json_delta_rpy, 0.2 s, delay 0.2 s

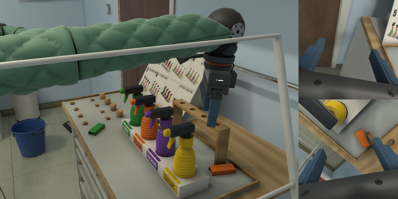R 975 -382 210, -7 1 -100, 22 97 0, 81. L 648 504 148, 91 10 -41, 12 -99 1, 78. Base. Camera 751 -969 498, 11 92 -38, 99 -12 0

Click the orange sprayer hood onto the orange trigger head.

{"right": {"position": {"x": 17.1, "y": 3.7, "z": -29.0}, "rotation": {"roll": 1.0, "pitch": 1.5, "yaw": -17.8}}, "left": {"position": {"x": -1.1, "y": -0.3, "z": 0.9}}}
